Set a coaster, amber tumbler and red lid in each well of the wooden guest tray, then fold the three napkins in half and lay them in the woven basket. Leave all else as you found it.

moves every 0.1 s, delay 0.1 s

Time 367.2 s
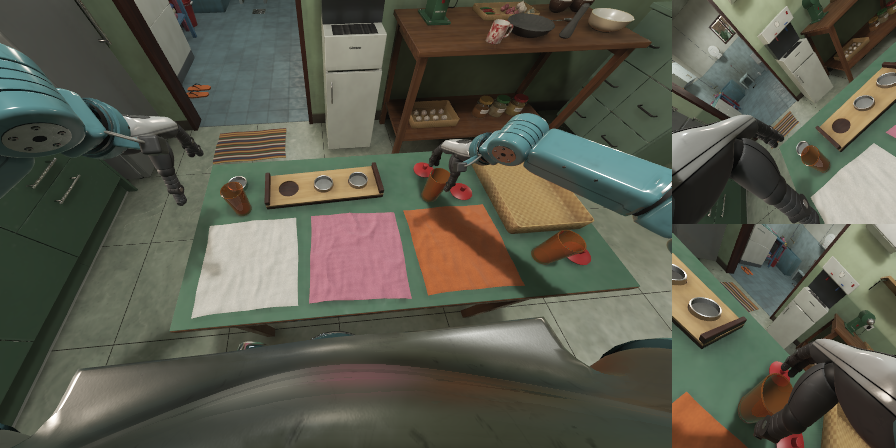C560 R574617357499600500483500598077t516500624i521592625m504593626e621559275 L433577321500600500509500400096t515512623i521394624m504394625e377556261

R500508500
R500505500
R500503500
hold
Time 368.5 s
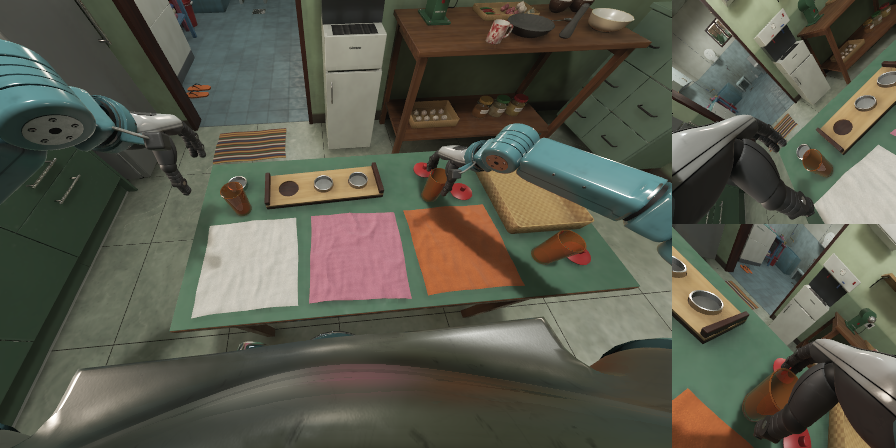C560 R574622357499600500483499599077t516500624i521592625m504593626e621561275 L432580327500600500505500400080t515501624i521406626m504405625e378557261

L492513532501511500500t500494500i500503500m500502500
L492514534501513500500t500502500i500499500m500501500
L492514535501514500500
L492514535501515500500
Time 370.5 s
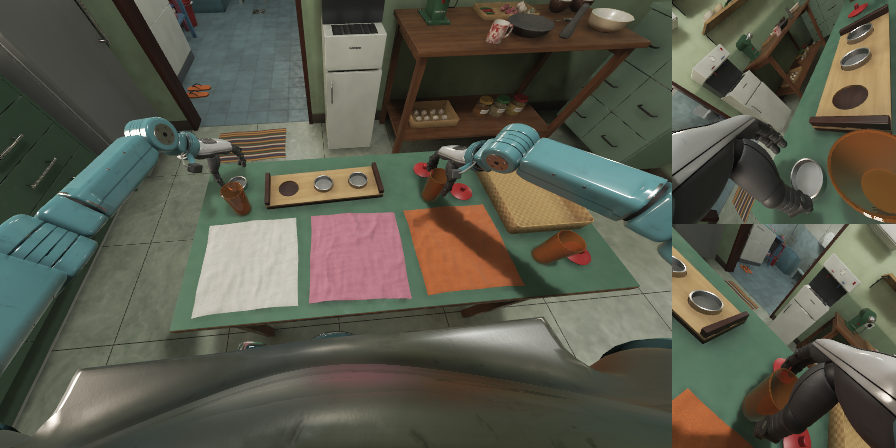C560 R574622357499600500483499599077t516500624i521592625m504593626e621561275 L423626368500600500451500413075t515498625i521409626m504408625e399572277

L500505500
L500503500
hold
hold
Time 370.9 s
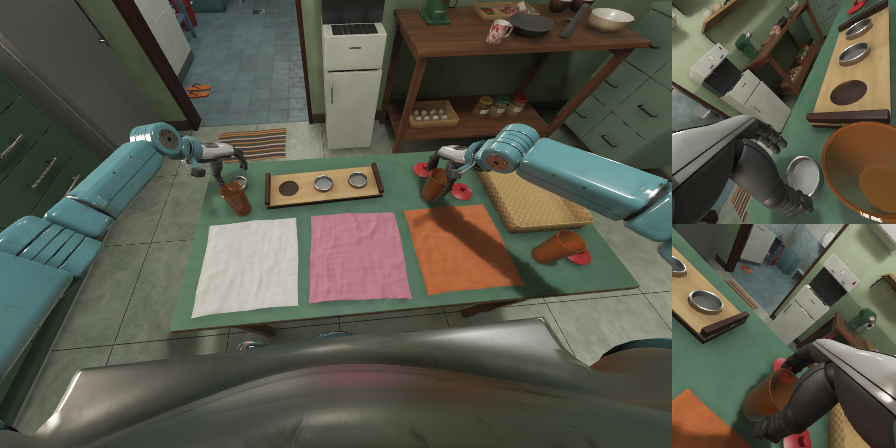C560 R574622357499600500483499599077t516500624i521592625m504593626e621561275 L423629368500600500451500413075t515498625i521409626m504408625e400572277

hold
L500506500
L500512500
L500514500499500500500
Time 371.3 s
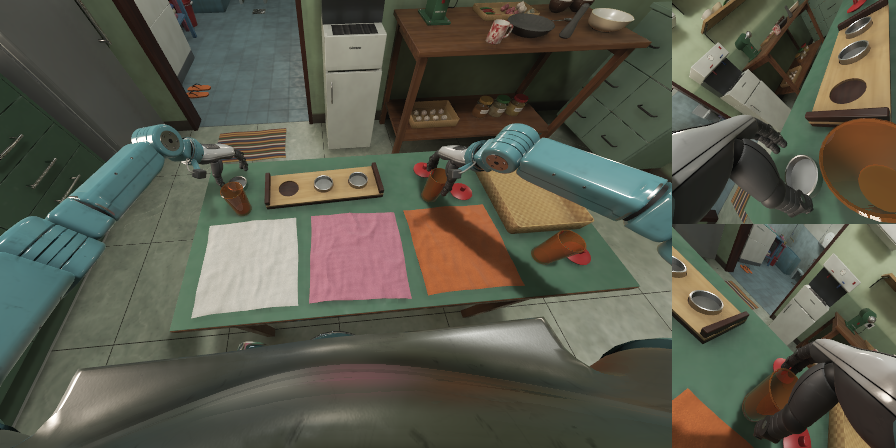C560 R574622357499600500483499599077t516500624i521592625m504593626e621561275 L423631368500600500451500413075t515498625i521409626m504408625e401573278

L500513500
L501510500
L500508500
hold
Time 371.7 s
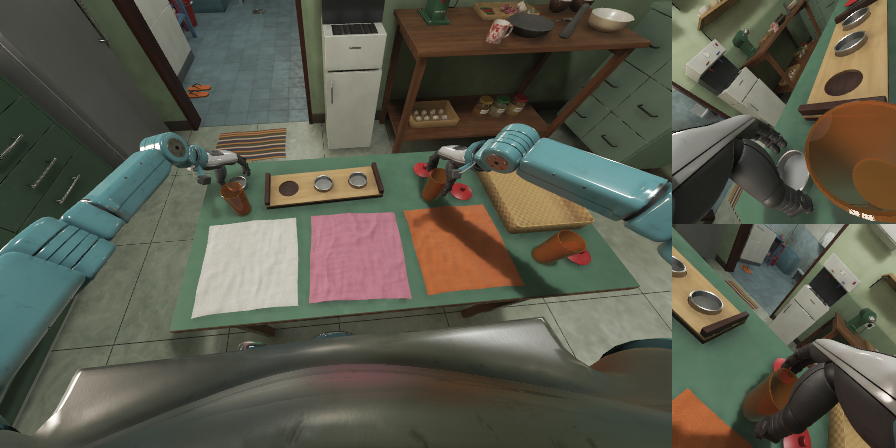C560 R574622357499600500483499599077t516500624i521592625m504593626e621561275 L423636368500600500451500413075t515498625i521409626m504408625e403574278

hold
hold
L500500500t500497500i500504500m500505500
hold
Li500504500m500505500
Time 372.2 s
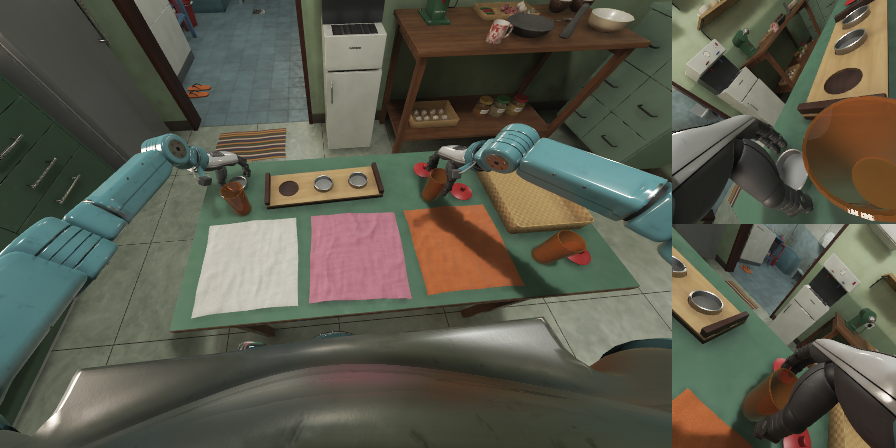C560 R574622357499600500483499599077t516500624i521592625m504593626e621561275 L423636368500600500451500413072t515497625i521411626m504411625e404575278

Lt500498500i500504500m500505500
Lt500497500i500504500m500505500
Li500504500m500505500
Lt500497500i500504500m500505500
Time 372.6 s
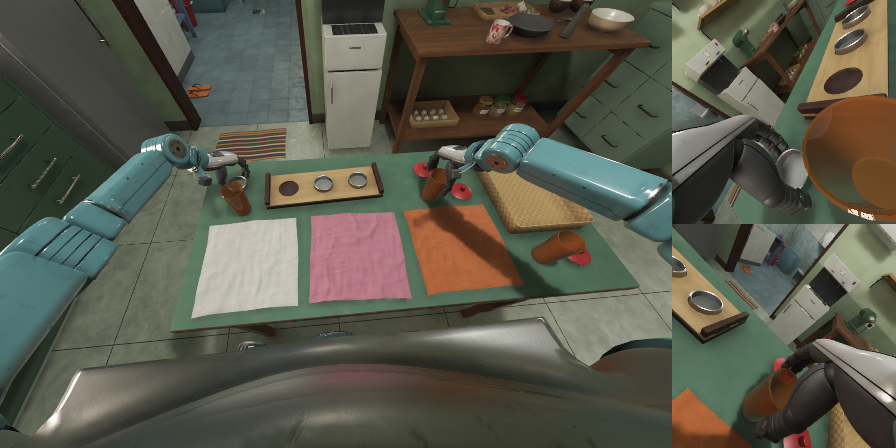C560 R574622357499600500483499599077t516500624i521592625m504593626e621561275 L423636368500600500451500413063t515494625i521415626m504417625e404575278

Lt500497500i500504500m500505500
Li500505500m500505500
Lt500497500i500505500m500505500
Lt500502500i500505500m499500500
Lt500499500i500501500m500501500
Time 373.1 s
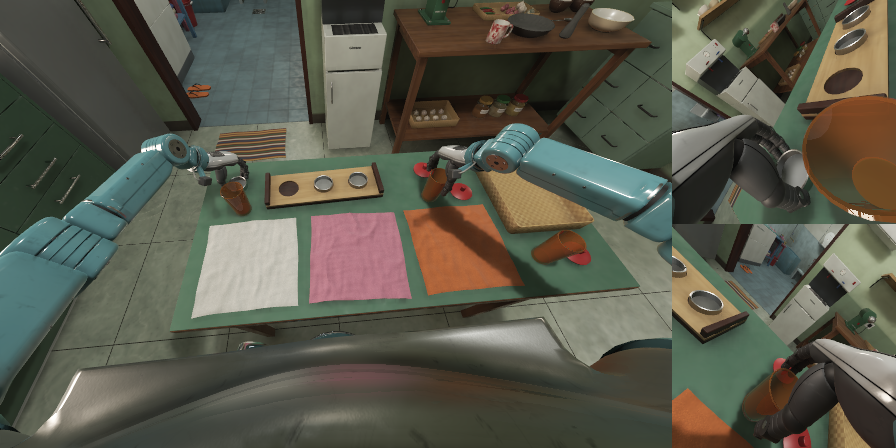C560 R574622357499600500483499599077t516500624i521592625m504593626e621561275 L423636368500600500451500413056t516492625i521421626m504423626e404575278

Lt500493499i500503499m500502499
Lt500486499i500506499m500504499
Lt500486499i500507499m500504499
Lt501486499i500510499m500507499
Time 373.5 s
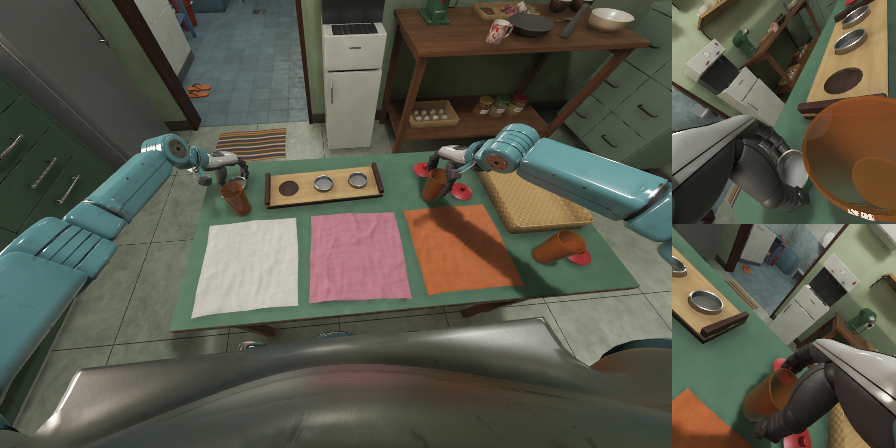C560 R574622357499600500483499599077t516500624i521592625m504593626e621561275 L423636368500600500451500413054t515491624i521422625m504423625e404575278

Lt501486499
hold
hold
L500498500
L500496500
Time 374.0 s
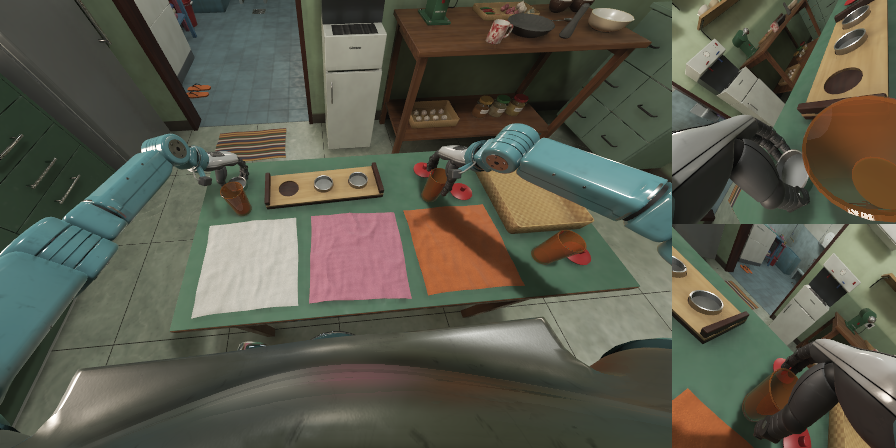C560 R574622357499600500483499599077t516500624i521592625m504593626e621561275 L423636368500600500451500413053t515491624i521423625m504424625e404575278

L500491500e494494500
L500487500
L500482500
L500479500
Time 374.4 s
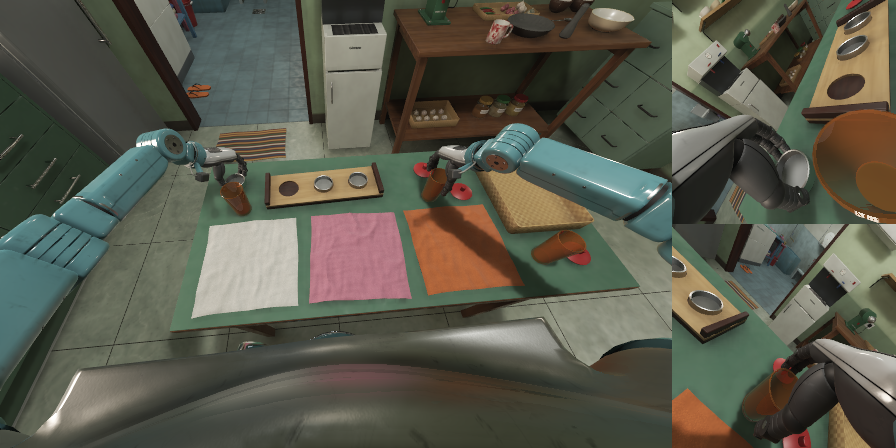C560 R574622357499600500483499599077t516500624i521592625m504593626e621561275 L423633368500600500451500413053t515491624i521423625m504424625e402573278

L500473500
L500469500
L501466500
L502465500
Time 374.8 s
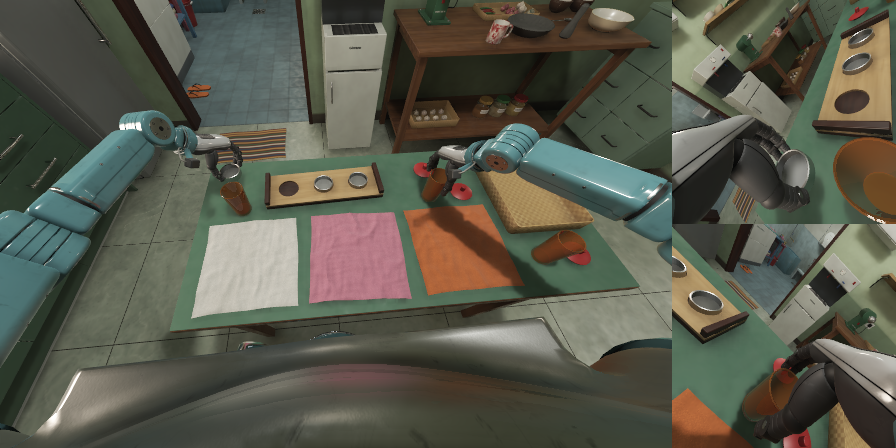C560 R574622357499600500483499599077t516500624i521592625m504593626e621561275 L423622368500600500451500413053t515491624i521423625m504424625e398569278

L510467499
L518472498
L528482497500498500500
L534492496500495500500
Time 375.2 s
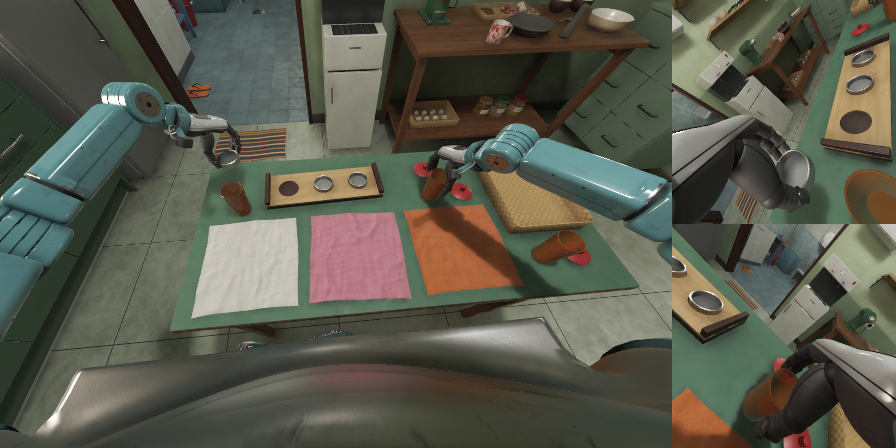C560 R574622357499600500483499599077t516500624i521592625m504593626e621561275 L427608367500600500451500413053t515491624i521423625m504424625e396565278

L536498495500493500500
L536500495500492500500
L537500496500491500500
L537500496500491500500e514503508
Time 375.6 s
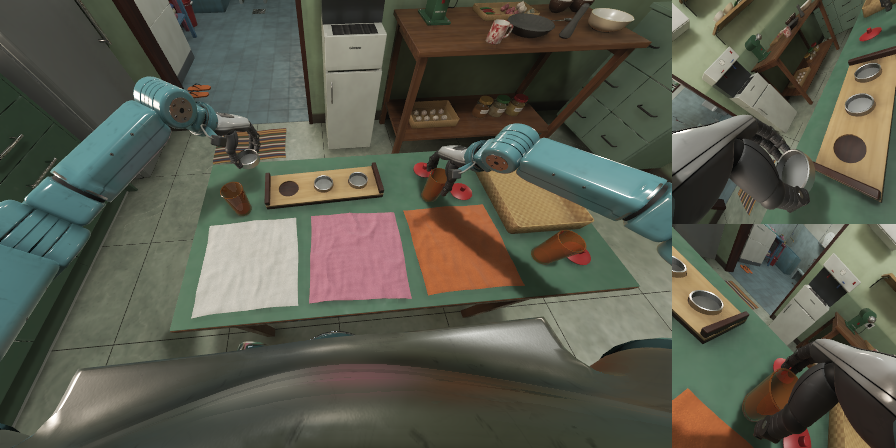C560 R574622357500600500483500599077t516500624i521592625m504593626e621561275 L443606365500600500461500408053t515491624i521423625m504424625e399567280

L537501496500491500500e515503509
Re500497502 L535504496500490500500
L531512496500491500500
L525520497500492500500
